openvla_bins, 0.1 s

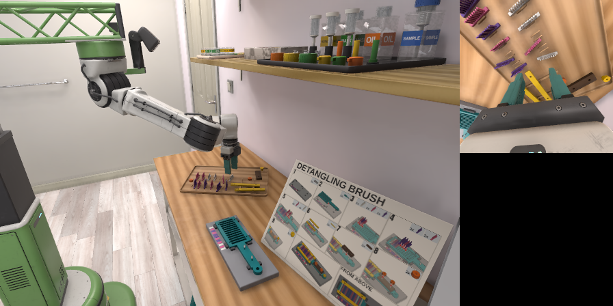R 6 74 1220, 4 92 38, 50 -35 79, 50. Base. Camera 620, -4 -92 -38

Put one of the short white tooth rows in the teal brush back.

128 132 137 129 126 127 136 128 128 128
